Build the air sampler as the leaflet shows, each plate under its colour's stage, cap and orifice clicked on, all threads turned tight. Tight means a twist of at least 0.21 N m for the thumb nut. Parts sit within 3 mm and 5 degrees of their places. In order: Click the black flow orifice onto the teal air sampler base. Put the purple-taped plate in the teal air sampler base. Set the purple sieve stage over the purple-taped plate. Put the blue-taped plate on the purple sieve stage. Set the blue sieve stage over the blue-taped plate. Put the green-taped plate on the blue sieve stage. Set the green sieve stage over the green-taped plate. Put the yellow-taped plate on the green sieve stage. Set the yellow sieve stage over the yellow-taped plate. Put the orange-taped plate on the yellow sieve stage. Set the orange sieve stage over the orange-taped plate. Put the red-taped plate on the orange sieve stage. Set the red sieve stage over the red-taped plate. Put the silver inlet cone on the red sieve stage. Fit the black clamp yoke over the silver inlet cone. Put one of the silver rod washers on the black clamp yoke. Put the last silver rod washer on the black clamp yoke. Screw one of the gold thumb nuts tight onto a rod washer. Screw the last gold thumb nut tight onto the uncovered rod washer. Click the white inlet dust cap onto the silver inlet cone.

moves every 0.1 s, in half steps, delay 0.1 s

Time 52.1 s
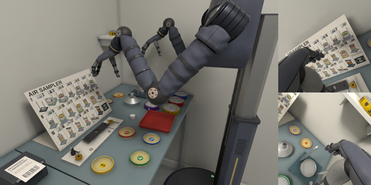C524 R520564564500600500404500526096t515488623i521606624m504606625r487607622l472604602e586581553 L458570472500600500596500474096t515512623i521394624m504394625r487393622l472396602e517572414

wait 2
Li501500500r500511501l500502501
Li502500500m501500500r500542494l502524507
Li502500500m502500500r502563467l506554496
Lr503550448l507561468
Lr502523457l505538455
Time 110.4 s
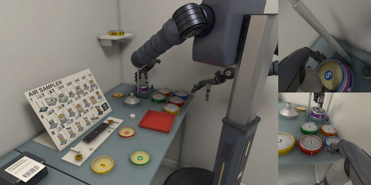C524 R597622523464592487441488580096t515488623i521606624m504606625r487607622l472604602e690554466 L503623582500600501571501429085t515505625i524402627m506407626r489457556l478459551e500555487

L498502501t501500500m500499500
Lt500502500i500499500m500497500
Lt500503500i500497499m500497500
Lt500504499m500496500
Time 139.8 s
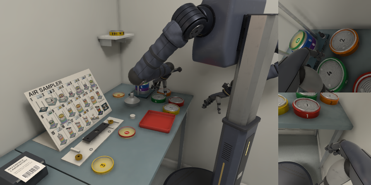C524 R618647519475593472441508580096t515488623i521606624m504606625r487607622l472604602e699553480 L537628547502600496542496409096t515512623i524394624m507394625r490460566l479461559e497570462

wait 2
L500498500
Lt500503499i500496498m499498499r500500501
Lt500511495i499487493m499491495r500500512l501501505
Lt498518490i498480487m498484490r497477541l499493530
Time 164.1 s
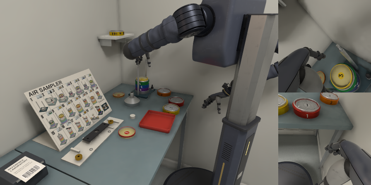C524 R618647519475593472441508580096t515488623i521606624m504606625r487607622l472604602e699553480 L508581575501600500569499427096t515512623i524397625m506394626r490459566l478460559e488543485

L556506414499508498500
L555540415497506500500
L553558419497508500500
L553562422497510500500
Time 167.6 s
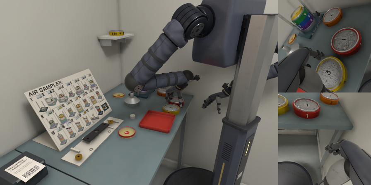C524 R618647519475593472441508580096t515488623i521606624m504606625r487607622l472604602e699553480 L553628505502600496550495413096t515517621i523390623m506391624r490459570l479461561e494571446

Lt502517487i498483486m498482486r497418532l492434536
Lt500510491i499491490r499429509l490416505
Lt499504496r502461493l492439483
Lr501482491l500478485
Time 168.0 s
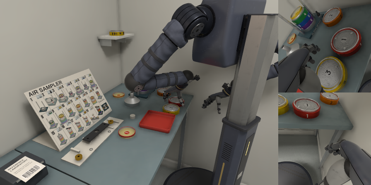C524 R618647519475593472441508580096t515488623i521606624m504606625r487607622l472604602e699553480 L553628505502600496550495413096t516536607i521371608m504371609r487381611l470388596e494571446

Lt500499500i500501501m500501501r500493497l501495495
L500512500t501495504i500505504m500505504r500500502l503501501
L500530500i500505504m500505504
L500540500t500496504i500504503m500504503l501502502
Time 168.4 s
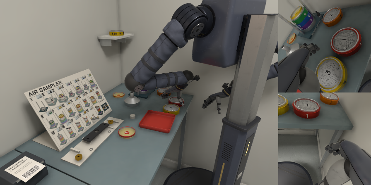C524 R618647519475593472441508580096t515488623i521606624m504606625r487607622l472604602e699553480 L553630505502600496550495414096t515534609i521373610m504373611r488373608l471378588e494572446

L500540500502500499500t500498501m500501500e504502499
L500536500t500490506i500506503m500503501
L500532500t500498501i500501500m499500500
L502524499t500491505i500505503m500503502
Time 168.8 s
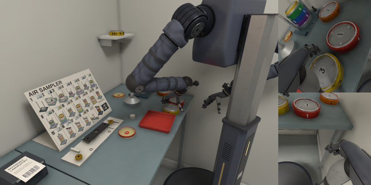C524 R618647519475593472441508580096t515488623i521606624m504606625r487607622l472604602e699553480 L553638505502600496550495413096t515527614i521379613m504376613r488375610l471381591e495573445

Lt500505498i500497499m500499500
Lt500497502i500501501m500501501
Lt500488506i500507503m500504502r500505503l500502502
Lt500481508i500510505m500507503r500506505l500503503
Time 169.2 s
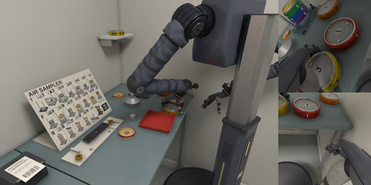C524 R618647519475593472441508580096t515488623i521606624m504606625r487607622l472604602e699553480 L553640505503600496550496413096t515525615i521379613m504377614r488375610l471382591e496573445

Lt501474508i500514506m500509503r500506504l500504503
L500500500t501479505i500511504
Lt501482503i499510504m500506503r500504502l500502502
Lt500485502i499511504m500506503r500503502l500501500
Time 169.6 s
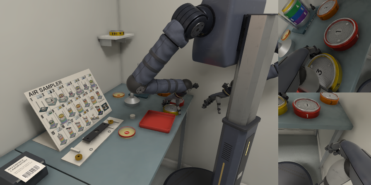C524 R618647519475593472441508580096t515488623i521606624m504606625r487607622l472604602e699553480 L553640505502600496550496413096t516503624i521388618m504385617r488382615l472388597e496573445

Lt500486501i499513504m500508503r500504503l500501501
Lt500484501i500514505m500508503r500504503l500502502
Lt499480501i500515505m500509504r500505503l500503503
Lt499479501l500504502
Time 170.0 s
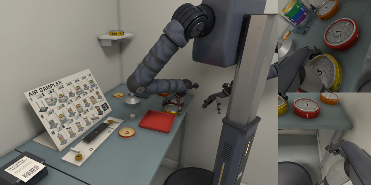C524 R618647519475593472441508580096t515488623i521606624m504606625r487607622l472604602e699553480 L553640506502600497550496413096t516503624i521390620m504387619r488387618l472390598e496573445

Lt499477501i500515505m501509503r500503502l500503502
Lt500476501r500505502l500502501
L498488501t500475501i499515505m501509503r500506502
L497466503t500474501r500506502l499499500
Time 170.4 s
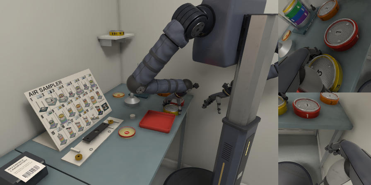C524 R618647519475593472441508580096t515488623i521606624m504606625r487607622l472604602e699553480 L553640505502600497550496413096t515504624i522391621m504388621r488389620l473396602e496573445

L491438515t500473501i499516505m500509503l499499499e481484515
L481418531t500471500m500509502l499499500e474476526
L471414547e475472533
L462422561497496500500e477472539
